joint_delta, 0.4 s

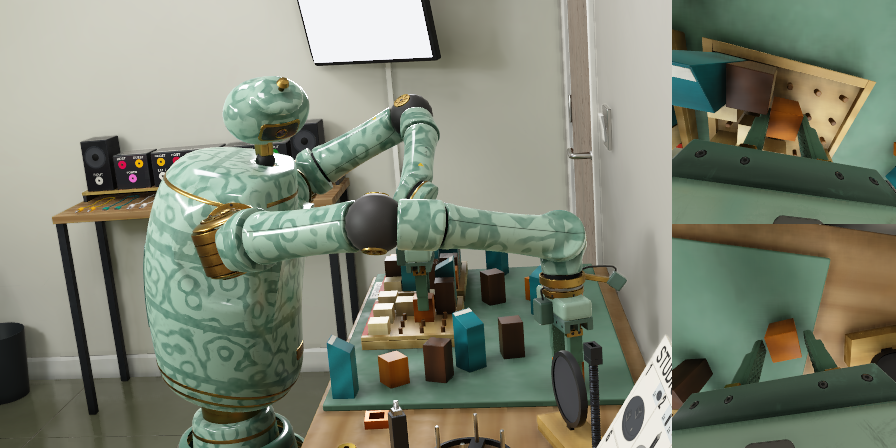R joints 120 29 -123 56 -91 90 -26, 673 -299 52, 1 0 -100, 34 -94 0, 54. L joints 134 9 -115 111 131 -73 112, 421 2 68, 0 -1 -100, 1 -100 1, 37. Torso joints 188. Base. Camera 608 -1714 638, -19 95 -23, 98 17 -10

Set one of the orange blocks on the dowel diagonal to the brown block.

R501500500501500501503500 L499500499500499501500490 B500500500
